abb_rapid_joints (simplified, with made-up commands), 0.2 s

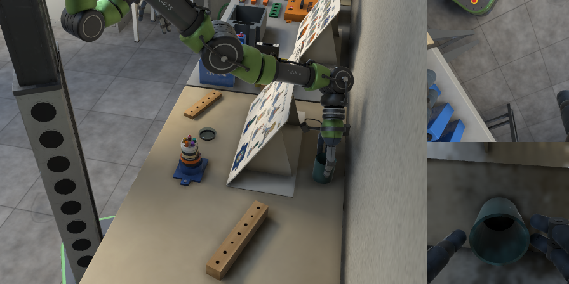R joints 6 35 38 -39 -87 -68, 619 -343 913, 0 0 -100, 36 93 0, 70, tips 0 -44 146, 12 43 147, -12 43 147. L joints 32 -16 126 -42 -104 -104, 272 420 1042, 0 0 -100, -51 86 0, 126, tips 0 75 145, 12 -74 147, -12 -74 147. Torso joints 813. Base. Camera 35 -1206 1802, 22 74 -64, 96 -28 0
T_ROB_R: MoveAbsJ [5.7,35.2,38.3,-38.5,-86.8,-67.9], v10, fine, tool0;
T_ROB_R: g_MoveTo 69.5;
T_ROB_R: Set_thumb [0.0,-43.9,145.9];
T_ROB_R: Set_index [11.5,42.9,146.8];
T_ROB_R: Set_middle [-11.5,42.7,146.8];
T_ROB_L: MoveAbsJ [31.5,-16.4,126.4,-41.5,-104.4,-103.9], v10, fine, tool0;
T_ROB_L: g_MoveTo 126.1;
T_ROB_L: Set_thumb [0.0,75.2,145.4];
T_ROB_L: Set_index [11.5,-74.1,146.5];
T_ROB_L: Set_middle [-11.5,-74.1,146.5];
Set_torso [813.0];
Set_base [0.0,0.0,0.0];

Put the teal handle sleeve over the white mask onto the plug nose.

T_ROB_R: MoveAbsJ [5.7,35.4,38.0,-38.5,-86.6,-67.8], v10, fine, tool0;
T_ROB_R: g_MoveTo 68.5;
T_ROB_R: Set_thumb [0.0,-42.0,145.9];
T_ROB_R: Set_index [11.5,41.1,146.8];
T_ROB_R: Set_middle [-11.5,40.8,146.8];
Set_base [0.2,0.0,0.0];
